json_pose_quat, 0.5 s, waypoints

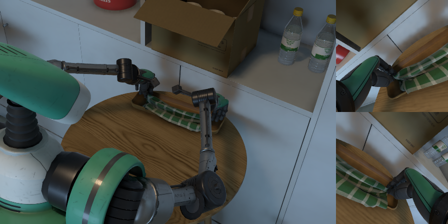R 707 -198 819, 10 1 -99, 99 -2 10, 0, tips 16 40 125, 23 52 126, 4 49 126, -13 47 122, -27 49 110. L 710 46 822, 11 0 -99, -99 2 -11, 0, tips 12 -46 123, 26 -48 125, 5 -53 128, -13 -47 122, -28 -48 109. Base. Camera -417 -536 1862, 69 30 -66, 43 -90 3
{"right": {"position": [0.707, -0.198, 0.819], "rotation": [0.034, 0.713, 0.699, 0.039], "gripper": 0.000, "thumb": [0.016, 0.040, 0.125], "index": [0.023, 0.052, 0.126], "middle": [0.004, 0.049, 0.126], "ring": [-0.013, 0.047, 0.122], "little": [-0.027, 0.049, 0.110]}, "left": {"position": [0.710, 0.046, 0.822], "rotation": [0.037, -0.697, 0.715, -0.037], "gripper": 0.000, "thumb": [0.012, -0.046, 0.123], "index": [0.026, -0.048, 0.125], "middle": [0.005, -0.053, 0.128], "ring": [-0.013, -0.047, 0.122], "little": [-0.028, -0.048, 0.109]}, "base": [0.000, 0.000, 0.000]}

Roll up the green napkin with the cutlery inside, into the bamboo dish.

{"right": {"position": [0.708, -0.199, 0.814], "rotation": [0.142, 0.699, 0.687, 0.141], "thumb": [0.018, 0.066, 0.114], "index": [0.019, 0.036, 0.119], "middle": [0.004, 0.043, 0.123]}, "left": {"position": [0.711, 0.046, 0.815], "rotation": [0.140, -0.684, 0.702, -0.142], "thumb": [0.017, -0.066, 0.114], "index": [0.020, -0.037, 0.120], "middle": [0.005, -0.042, 0.123]}}
